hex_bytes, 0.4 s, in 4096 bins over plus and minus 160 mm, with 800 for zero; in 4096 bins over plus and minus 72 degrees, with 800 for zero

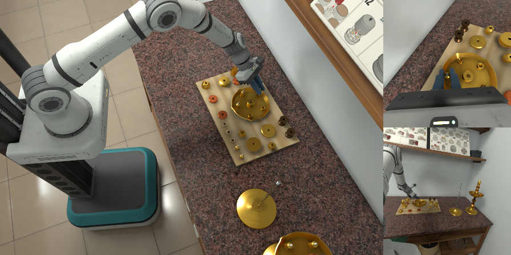R 256 997 670, 53 75 -40, -60 0 -80, 14. Base. Camera 1060, -2 89 45, 100 2 0

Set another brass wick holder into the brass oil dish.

7F180780E800800800F0C800800800
